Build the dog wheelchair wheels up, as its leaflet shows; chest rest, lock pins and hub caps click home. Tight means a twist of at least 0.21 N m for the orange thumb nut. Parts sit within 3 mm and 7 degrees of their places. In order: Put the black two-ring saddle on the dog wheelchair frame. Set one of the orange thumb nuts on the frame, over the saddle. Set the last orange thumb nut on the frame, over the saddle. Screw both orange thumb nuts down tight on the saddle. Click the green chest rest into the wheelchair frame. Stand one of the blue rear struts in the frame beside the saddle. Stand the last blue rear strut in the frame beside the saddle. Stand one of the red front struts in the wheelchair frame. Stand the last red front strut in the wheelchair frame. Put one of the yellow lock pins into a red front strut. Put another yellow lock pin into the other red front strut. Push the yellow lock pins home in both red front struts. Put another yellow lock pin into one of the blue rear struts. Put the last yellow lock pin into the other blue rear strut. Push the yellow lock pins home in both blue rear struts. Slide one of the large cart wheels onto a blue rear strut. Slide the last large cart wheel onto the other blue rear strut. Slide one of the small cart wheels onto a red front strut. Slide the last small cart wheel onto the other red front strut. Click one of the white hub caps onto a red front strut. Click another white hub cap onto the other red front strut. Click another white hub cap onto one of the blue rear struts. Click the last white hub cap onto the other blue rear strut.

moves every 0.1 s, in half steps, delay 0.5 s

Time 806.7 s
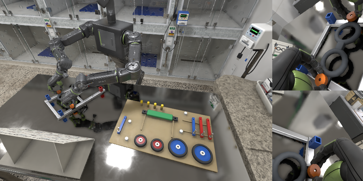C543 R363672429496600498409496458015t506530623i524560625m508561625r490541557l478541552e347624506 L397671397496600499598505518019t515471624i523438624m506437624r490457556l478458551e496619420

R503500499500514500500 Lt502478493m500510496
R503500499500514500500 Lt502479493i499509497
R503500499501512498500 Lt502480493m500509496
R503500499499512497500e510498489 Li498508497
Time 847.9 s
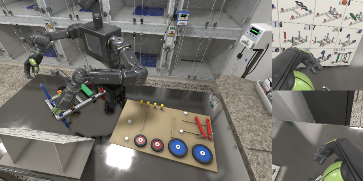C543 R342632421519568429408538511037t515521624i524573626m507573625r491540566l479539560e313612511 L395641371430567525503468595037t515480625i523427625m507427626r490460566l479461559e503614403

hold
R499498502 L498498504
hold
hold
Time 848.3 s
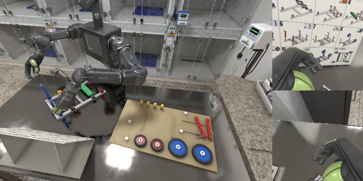C543 R342632421519567429408538511037t515521624i524573626m507573625r491540566l479539560e313612511 L395640371430567525503468595037t515480625i523427625m507427626r490460566l479461559e503614403

hold
B500503503
B501509510
B502518520
L506500496500500500500 B502526530
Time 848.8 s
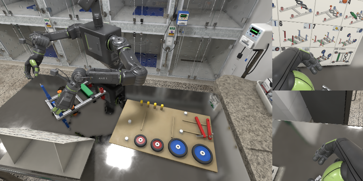C543 R342632421519567429408538511037t515521624i524573626m507573625r491540566l479539560e313612511 L395641371430567525503468595037t515480625i523427625m507427626r490460566l479461559e503614403

B502534538
B502541545
B502547552
B502552558
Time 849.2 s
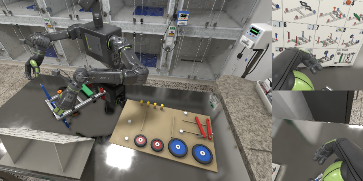C543 R347632416522567429408539508037t515521624i524573626m507573625r491540566l479539560e316612504 L401640368430568522500469595037t515480625i523427625m507427626r490460566l479461559e509614402

B502556562
B502559566
B502560568
B502560568
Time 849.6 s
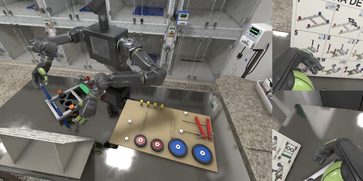C543 R381632390533567434408539494037t515521624i524573626m507573625r491540566l479539560e333612477 L442641351427568511485468594037t515480625i523427625m507427626r490460566l479461559e538614402

B501560567
B501559565
B502556562
B502551557
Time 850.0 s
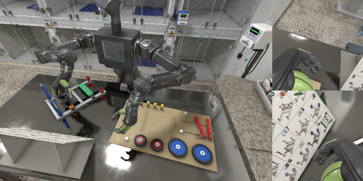C543 R429632366545567442411538475037t515521624i524573626m507573625r491540566l479539560e363612442 L497641340426568496466468589037t515480625i523427625m507427626r490460566l479461559e579614410

B502545551
B502539544
B502533537
L494496504 B502525529
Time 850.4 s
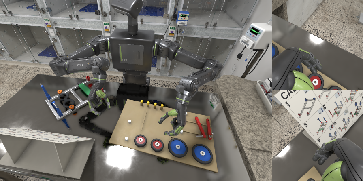C543 R480632353556567452418538458037t515521624i524573626m507573625r491540566l479539560e401612414 L552641341428567482450468580037t515480625i523427625m507427626r490460566l479461559e619614425

B501517519
B501508509
hold
B500500501
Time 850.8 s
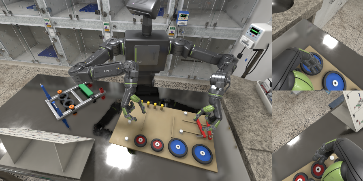C543 R510632350561567458423538449037t515521624i524573626m507573625r491540566l479539560e429612399 L583641346431567473440468574037t515480625i523427625m507427626r490460566l479461559e644614440

B500502502
B500503503
B500504504
B501505505
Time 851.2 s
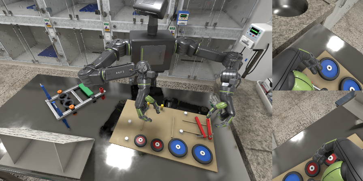C543 R520632349563567461425538446037t515521624i524573626m507573625r491540566l479539560e437612396 L593641349432567471438468572037t515480625i523427625m507427626r490460566l479461559e650614445

B501506506
B500506507
B500506508
B501507508
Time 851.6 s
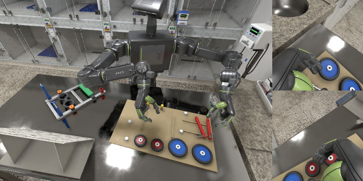C543 R522632349563567461426538445037t515521624i524573626m507573625r491540566l479539560e439612395 L595641349433567470437468571037t515480625i523427625m507427626r490460566l479461559e651614446

B501508509
B501509510
B501510511
B501510511
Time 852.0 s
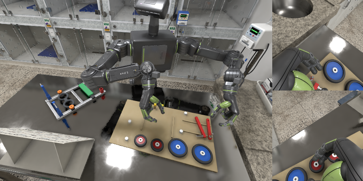C543 R527632349564567463427538444037t515521624i524573626m507573625r491540566l479539560e444612393 L600641351433568469436468570037t515480625i523427625m507427626r490460566l479461559e655614449

B501510511
R496498503 B501510511
B500510512
B500511512
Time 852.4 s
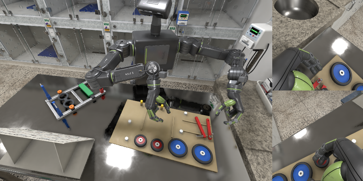C543 R536632350565567465429538441037t515521624i524573626m507573625r491540566l479539560e451612391 L609641353434568467433468567037t515480625i523427625m507427626r490460566l479461559e660614453

B501511512
B501510511
B501510511
B501510512
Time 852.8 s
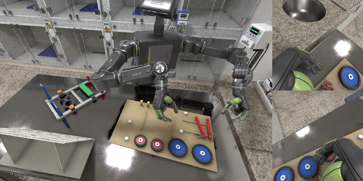C543 R546632350566567467431538439037t515521624i524573626m507573625r491540566l479539560e458612389 L618641357435568464431468565037t515480625i523427625m507427626r490460566l479461559e665614458

B501510512
B501510511
B501509510
B501508509
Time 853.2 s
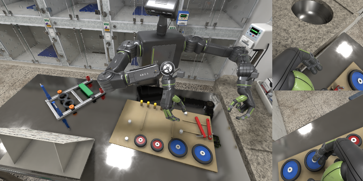C543 R554632351567567469433538437037t515521624i524573626m507573625r491540566l479539560e466612387 L626641360437567462429468563037t515480625i523427625m507427626r490460566l479461559e671614463

B500508508
B500508508
B501507508
B501505507
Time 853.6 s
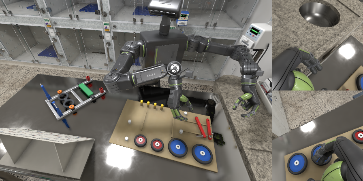C543 R564632353568567472435538434037t515521624i524573626m507573625r491540566l479539560e474612385 L636641364438567460427468560037t515480625i523427625m507427626r490460566l479461559e676614468

B500505505
B500504504
B500503504
B500502503
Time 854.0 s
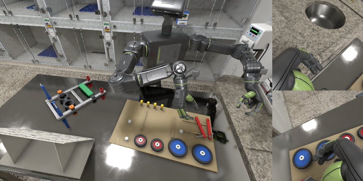C543 R570632354569567473437538433037t515521624i524573626m507573625r491540566l479539560e480612384 L642641367439567458425468558037t515480625i523427625m507427626r490460566l479461559e679614472

B500502502
hold
hold
hold
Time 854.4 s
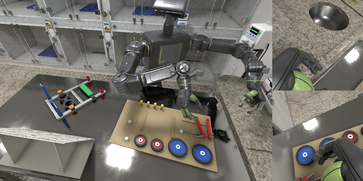C543 R573632354569567474438538432037t515521624i524573626m507573625r491540566l479539560e483612383 L644641368440567458424468557037t515480625i523427625m507427626r490460566l479461559e681614475

hold
hold
hold
hold
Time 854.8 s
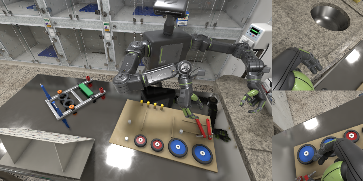C543 R574632355569567475438538432037t515521624i524573626m507573625r491540566l479539560e484612383 L645641369440567457424468557037t515480625i523427625m507427626r490460566l479461559e682614475

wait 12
R507502504504506505500 L501496503504498497500
R519510507512512513500 L505496503507494495500
R534522508520520523500 L514496503511490492500
R544532511525526531500 L518496505514486489500
R549542514528530537500e622464504 L522498505518486487500e498494486
R549548514532532539500e625446514 L522500505519484485500e493486470
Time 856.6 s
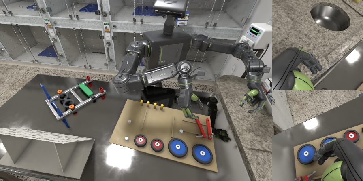C543 R574633355568569474436539433037t515521624i524573626m507573625r491540566l479539560e486612383 L646640369441568458424468556037t515480625i523427625m507427626r490460566l479461559e682614475

R544546511528532537500e625452528 L520498506519484485500
R537546507527530534500e620470538 L516496504518486487500
R527544505524526528500e609494542 L514502503515488488500
R519534503518522522500e597512543 L511498501512490490500
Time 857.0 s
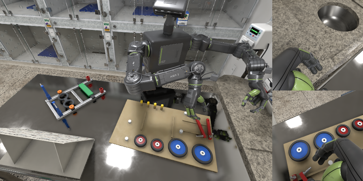C543 R583641357546586478418532453037t515521624i524573626m507573625r491540566l479539560e508607382 L650641369450577460416469546037t515480625i523427625m507427626r490460566l479461559e681612471

R514534503516518522500e593522552 L509502505511490492500
R512532504515516519500e598520563 L507498504509492491500
R507522504512514513500e588522565 L508498502508494493500
R503508504e555516546 L505500503507496495500
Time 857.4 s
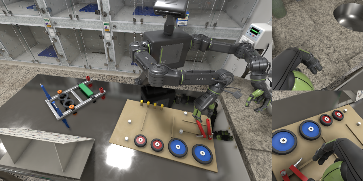C543 R590651359521597489404518477037t515521624i524573626m507573625r491540566l479539560e534600389 L655641370461585466410472533037t515480625i523427625m507427626r490460566l479461559e679609465

R496500503499502502500e520506519 Le500498491
hold
hold
hold
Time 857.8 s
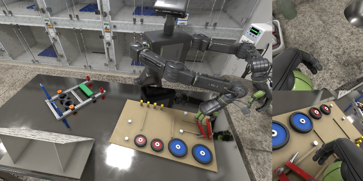C543 R593659359504600499400504492037t515521624i524573626m507573625r491540566l479539560e553604401 L658642371469590470406476525037t515480625i523427625m507427626r490460566l479461559e677607462

hold
hold
L498494504
L498494504500498500500
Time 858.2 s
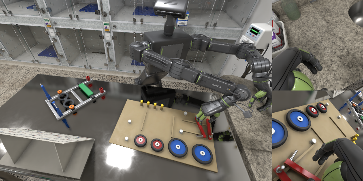C543 R594659359502600500400502494037t515521624i524573626m507573625r491540566l479539560e555605403 L659642371471591472406477523037t515480625i523427625m507427626r490460566l479461559e677607461

hold
L497498501500500500500
hold
hold
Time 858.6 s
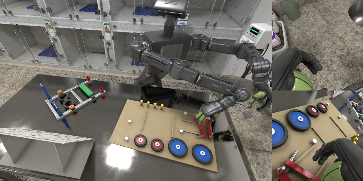C543 R594659359502600500400502494037t515521624i524573626m507573625r491540566l479539560e555605403 L659642371471591472406477523037t515480625i523427625m507427626r490460566l479461559e677607461

R489498503 B501500501
R482498504501502498500 B502501504
R474498502501504498500 B504503508
R467498503500504500500 B506504511
R462498505500506500500 L500498500 B507505513
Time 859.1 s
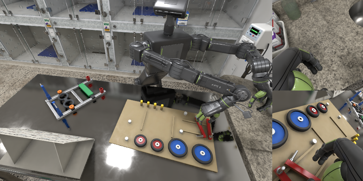C543 R594659359502600500400502494037t515521624i524573626m507573625r491540566l479539560e555605403 L659642371471591472405477523037t515480625i523427625m507427626r490460566l479461559e677607461

R457498505500506500500 B507506514
R457496505502506501500 B508506514
R461496507502506501500e465490480 B507505514
R464498504e468488484 B506504512
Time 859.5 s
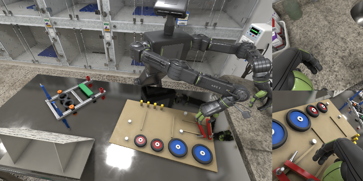C543 R593659359503600500400503494037t515521624i524573626m507573625r491540566l479539560e551602396 L662642372471591471405477521037t515480625i523427625m507427626r490460566l479461559e679607463

R471496503500502500500 B505503508
R483496503 B503501504
R493498501500502500500
hold
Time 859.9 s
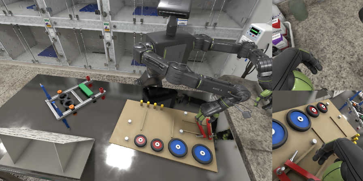C543 R594659359502600500400502494037t515521624i524573626m507573625r491540566l479539560e548600386 L671642374472591470404477517037t515480625i523427625m507427626r490460566l479461559e683607466

hold
hold
hold
hold
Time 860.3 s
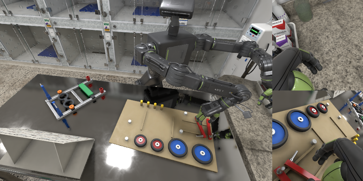C543 R594659359502600500400502494037t515521624i524573626m507573625r491540566l479539560e547599383 L674642375473591469404477515037t515480625i523427625m507427626r490460566l479461559e685607467

hold
hold
R496512500t500505500i500494500m500495500
R495528497
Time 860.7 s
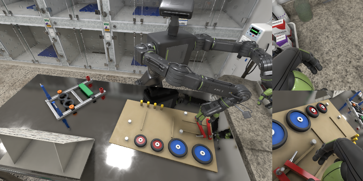C543 R593659359502600500400502494037t515521624i524573626m507573625r491540566l479539560e547599383 L674642376473591469404477515037t515480625i523427625m507427626r490460566l479461559e685607467

R496542495497502501500i500495500m500495500e506538501
R496548495m500499500e506546501
R496544498t500510498i499494498m500495498r500500498l500500499e505542503 Le499500497
R496532500t500503499i500498499m500498499r499500500l500499500e504538502
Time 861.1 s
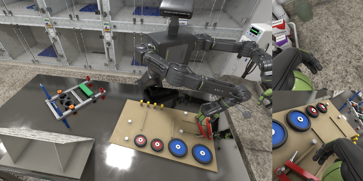C543 R593661359502600500400502494032t515523624i524570626m507570625r491540566l479539560e547600383 L674642376473591469404477515037t515480625i523427625m507427626r490460566l479461559e685607467

R496520503t501509498i499496499m499495499r500501498l500500498e505522503
R495514502500502500500t500496501i500503501m500502501r500500501l500500501e507512504
R496508503l500500501
Ri501503501
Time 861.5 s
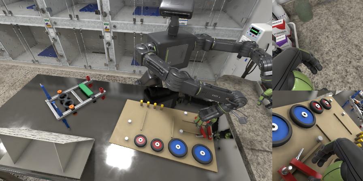C543 R593671358502600499400502495019t515530623i523563625m507565624r490540565l479539559e548608383 L674642375473591469404477515037t515480625i523427625m507427626r490460566l479461559e685607467

R497496501
hold
hold
hold
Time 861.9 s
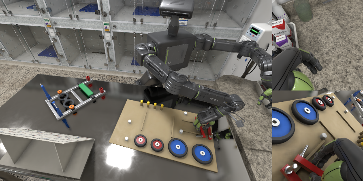C543 R593674358501600499400501496021t515529624i523565625m506565625r490540566l479539560e548611383 L674642376473591469404477515037t515480625i523427625m507427626r490460566l479461559e685606467

hold
R496496503
hold
R496498503
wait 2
Rt500504500i500494500m500496500
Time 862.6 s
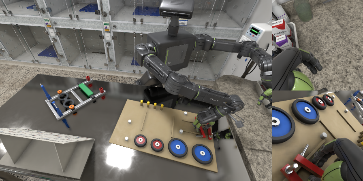C543 R593674358502600499400502496024t515527624i524566626m507566625r490540566l478539560e548611383 L674642376473591469404477515037t515480625i523427625m507427626r490460566l479461559e685606467

R497500501
Rt500504500i500494499m500495500
Rt500503500i500494499m500495500
Rt500503500i500495500m500495500
Rt500499500i500501500m500495500
Rm500498500
